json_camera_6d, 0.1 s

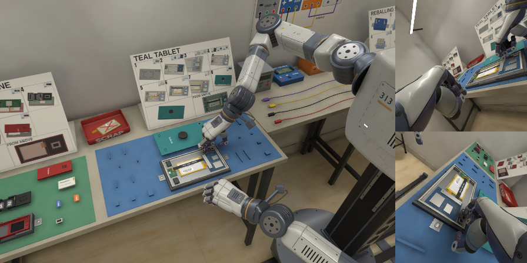R 59 65 1034, 0 72 69, -93 26 -27, 25, tips 16 19 106, 16 75 108, 6 43 74, -10 40 66, -21 39 60. L 39 192 836, -53 30 80, 63 77 13, 0, tips 21 -44 80, 18 -48 124, 6 -43 74, -10 -41 66, -22 -39 60. Base. Camera 772, 0 -72 -69
{"right": {"position": [0.059, 0.065, 1.034], "rotation": [0.379, 0.643, -0.666, -0.925, 0.262, -0.274], "gripper": 0.025, "thumb": [0.016, 0.019, 0.106], "index": [0.016, 0.075, 0.108], "middle": [0.006, 0.043, 0.074], "ring": [-0.010, 0.040, 0.066], "little": [-0.021, 0.039, 0.060]}, "left": {"position": [0.039, 0.192, 0.836], "rotation": [0.573, -0.570, 0.589, 0.629, 0.767, 0.130], "gripper": 0.000, "thumb": [0.021, -0.044, 0.080], "index": [0.018, -0.048, 0.124], "middle": [0.006, -0.043, 0.074], "ring": [-0.010, -0.041, 0.066], "little": [-0.022, -0.039, 0.060]}, "base": [0.000, 0.000, 0.000]}

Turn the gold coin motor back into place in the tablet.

{"right": {"position": [0.061, 0.068, 1.032], "rotation": [0.380, 0.643, -0.665, -0.925, 0.264, -0.274], "gripper": 0.024, "thumb": [0.017, 0.019, 0.107], "index": [0.017, 0.074, 0.108], "middle": [0.006, 0.043, 0.074], "ring": [-0.010, 0.040, 0.066], "little": [-0.021, 0.039, 0.060]}, "left": {"position": [0.039, 0.192, 0.836], "rotation": [0.573, -0.570, 0.589, 0.629, 0.767, 0.130], "gripper": 0.000, "thumb": [0.021, -0.044, 0.080], "index": [0.018, -0.047, 0.125], "middle": [0.006, -0.043, 0.074], "ring": [-0.010, -0.040, 0.066], "little": [-0.022, -0.039, 0.060]}, "base": [0.000, 0.000, 0.000]}
